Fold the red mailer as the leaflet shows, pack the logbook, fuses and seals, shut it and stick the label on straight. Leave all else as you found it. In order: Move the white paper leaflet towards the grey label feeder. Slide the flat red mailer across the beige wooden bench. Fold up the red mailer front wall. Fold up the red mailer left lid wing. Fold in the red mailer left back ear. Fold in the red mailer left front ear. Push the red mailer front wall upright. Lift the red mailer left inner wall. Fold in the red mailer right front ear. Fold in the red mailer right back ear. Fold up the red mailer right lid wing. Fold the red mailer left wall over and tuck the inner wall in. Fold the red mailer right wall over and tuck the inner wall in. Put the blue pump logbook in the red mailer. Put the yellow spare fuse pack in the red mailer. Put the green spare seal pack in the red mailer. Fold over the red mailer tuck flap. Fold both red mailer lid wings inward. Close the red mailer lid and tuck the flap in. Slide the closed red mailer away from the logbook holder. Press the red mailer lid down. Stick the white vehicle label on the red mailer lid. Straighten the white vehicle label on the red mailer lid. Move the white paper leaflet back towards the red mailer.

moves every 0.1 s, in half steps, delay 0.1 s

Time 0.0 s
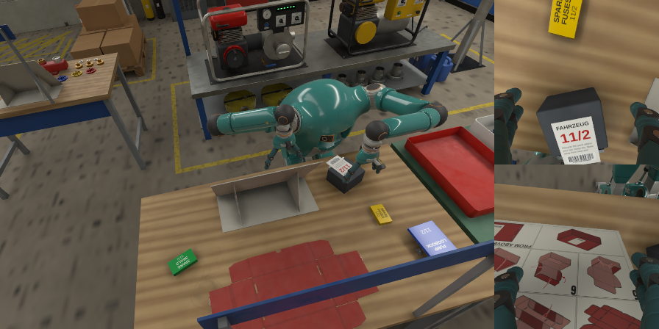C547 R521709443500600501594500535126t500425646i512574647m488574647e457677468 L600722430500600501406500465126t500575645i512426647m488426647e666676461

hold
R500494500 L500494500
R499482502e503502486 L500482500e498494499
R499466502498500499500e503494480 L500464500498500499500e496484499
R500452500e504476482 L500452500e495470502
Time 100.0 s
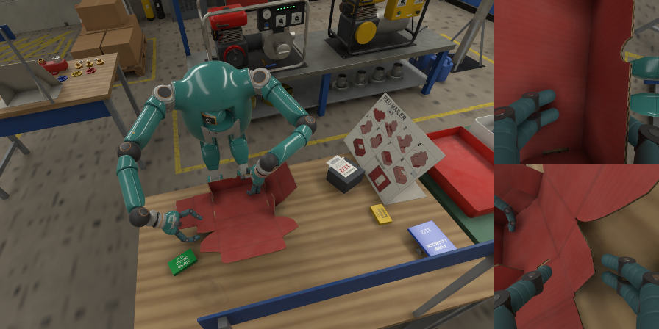C547 R433747392573567517484541410060t500461645i512538646m488538646e364691449 L483748445461588527477463590048t500534646i512467647m488471644e552703488

R510488525484486496500
R496478539472476496500
R500472553462470494500e430470527
R517468551467486498500e436464528
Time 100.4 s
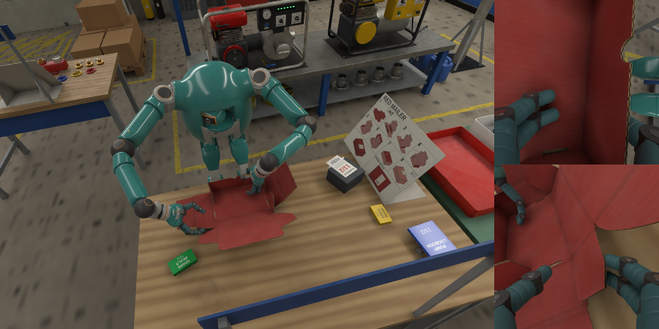C547 R435742399572567516497526403060t500461645i512540647m488538646e357689451 L483748445461588527477463590048t500534646i512467647m488471644e552703488

R538470546480504503500i500498500e456462520
R560480539487514506500i500497500e482466508
R572492531490516505500i500497500e506468496
R582508520492516505500i500497500m500497500
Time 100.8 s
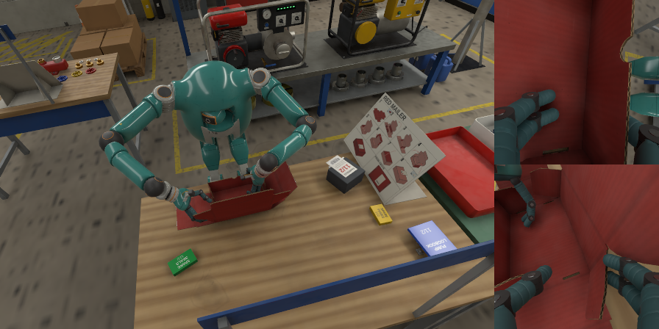C547 R443737408571571502493510401063t500461645i512541647m488540646e347681456 L484748445461588526477463590048t500534646i512467647m488471644e552703488

R587526513491516507500
R581542500491516507500i500499500m500494500
R565552492493516508500m500495500 Lt500495499
R538544495i500493500m500499500
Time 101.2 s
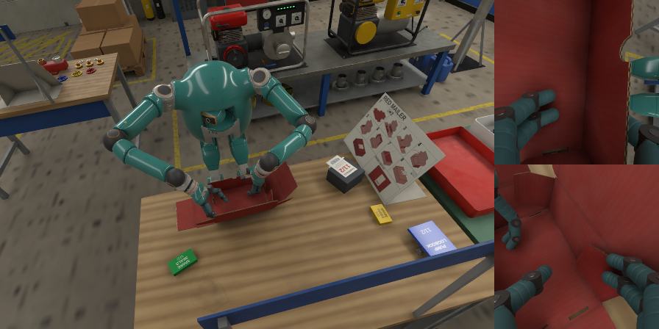C547 R459740409567573487480500402064t500461645i512547646m488538646e355676451 L484748445461588526476463590048t500534646i512467647m488471644e551702488

Ri500484500
Ri500477500
R502510507i500474500m500501500
R478490513509490499500i500471499
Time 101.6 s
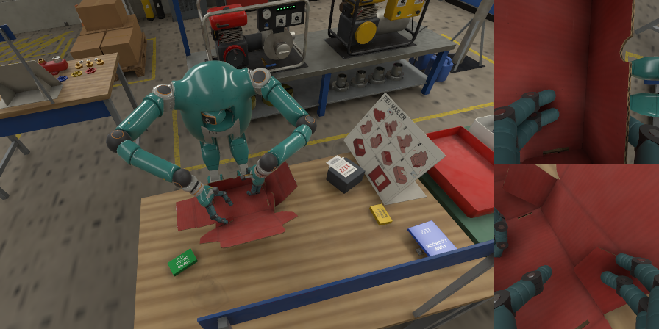C547 R462743409566573483477498403068t500461645i512554646m488537646e359675450 L483748445462588526476463590048t500534645i512467647m488471644e552702488

R449472517515480495500i500469498
R426472509517478494500i500470497
R413486493517478494500i500480497
R407502474517478494500i500489499m500503501
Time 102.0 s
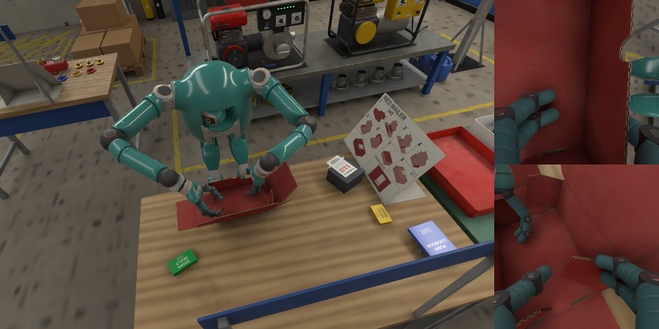C547 R451735411570571496488506401053t500461645i512526645m488536646e351677454 L483748445461588526476463590048t500534645i512467647m488471644e552703488

R413510466515480493500i500498500e483526511
R445512475510488495500i500504502
Ri500508502
R498504495i500510502
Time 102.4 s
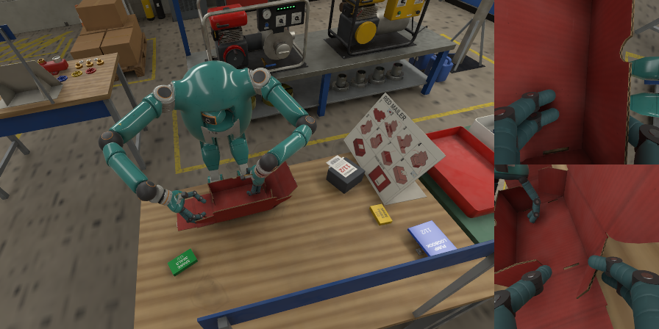C547 R437736406573568509500514401053t500461645i512524645m488538647e346682456 L483748445461588526476463590048t500534645i512467647m488471644e552703488

R500504496i500511501 Lm500466503
Ri500510501
Ri500508500
R500504496i500507500
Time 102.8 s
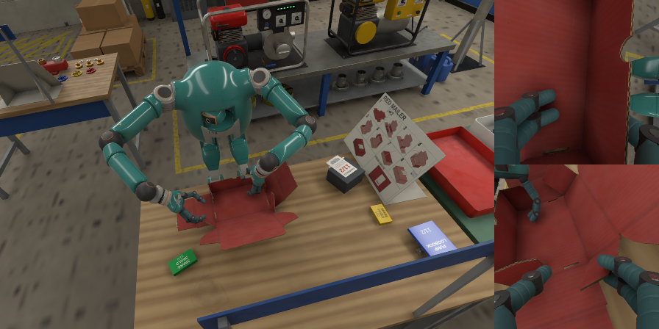C547 R436736406573568509499514401059t500461645i512534646m488540647e346682456 L483748445461588526476463590048t500534645i512467647m488471644e552703488

Ri500506500m500498499
Ri500505500m500497499 Lt500496500
Ri500505500m500496499
hold
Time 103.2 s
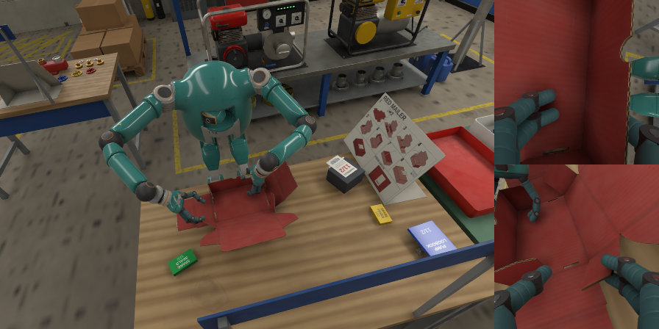C547 R436736406572568509500514401061t500461645i512537646m488541646e346682456 L483748445461588526476463590048t500534645i512467647m488471644e552703488

Rm500495500
R492498497i500504501m500494500
R480484497m500493500
R466478494
R458482487
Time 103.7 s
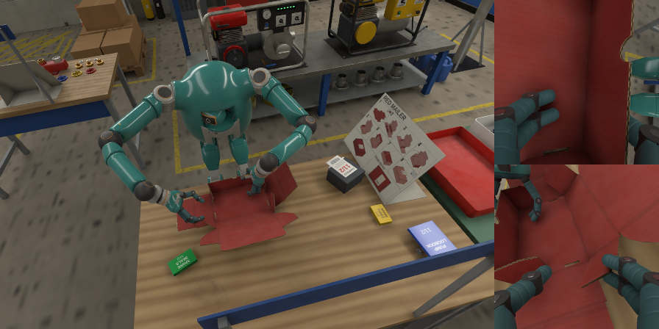C547 R434735406572568509500514401061t500461645i512539647m488538647e345681457 L484748445461588526476463590048t500534646i512467647m488472644e551703488

R465492485i500498499m500501500
Rm500503500 Lt500495499
hold
R501504496i500499500
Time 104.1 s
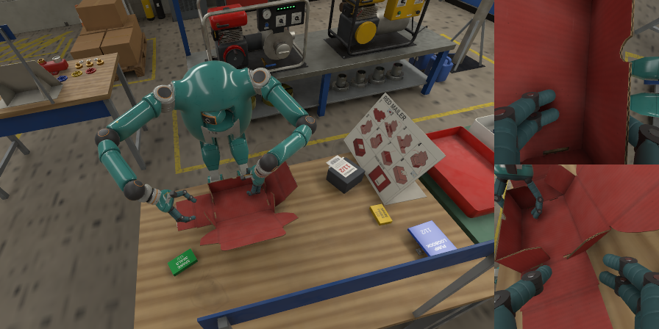C547 R428732404572568509499514401059t500461645i512539646m488536646e342680459 L483748445461588526476463590048t500534646i512467647m488471644e551703488

hold
hold
R520526497502496501500
R537544499
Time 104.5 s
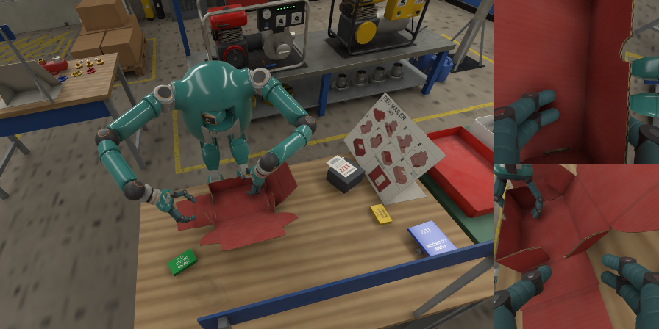C547 R428732404572568509499514401060t500461645i512538646m488537646e342680459 L483748445461588526476463590048t500534645i512467647m488471644e552703488

R544542503502496501500
R541524509500500500500
R548504520496506500500e503488497
R558492528492510504500
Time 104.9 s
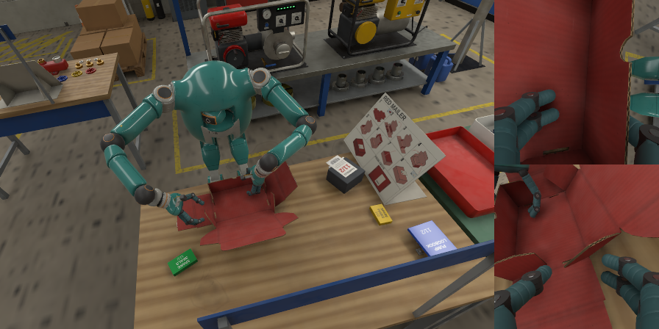C547 R436739406572568511502515401060t500461645i512538646m488537646e347684456 L483748445461588526476463590048t500534645i512467647m488471644e552703488

R565492526491514507500
R571502522491516507500
R571514509490516505500
R571524498492516505500e548480475
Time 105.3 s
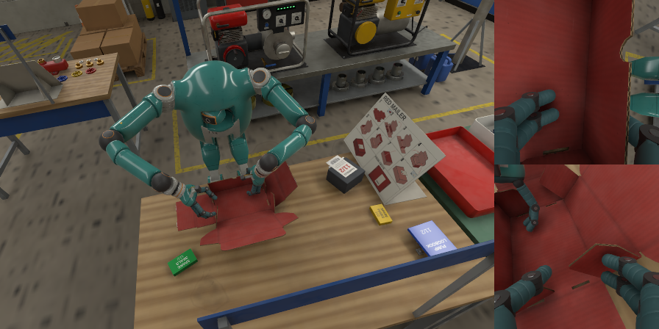C547 R449737412570572500492508401060t500461645i512538646m488537646e349678455 L483748445461588526476463590048t500534645i512467647m488471644e551703488

R562534487492516505500 Lt500496500
R550536480493514506500 Lm500467504
R527524484496510505500
R510510491
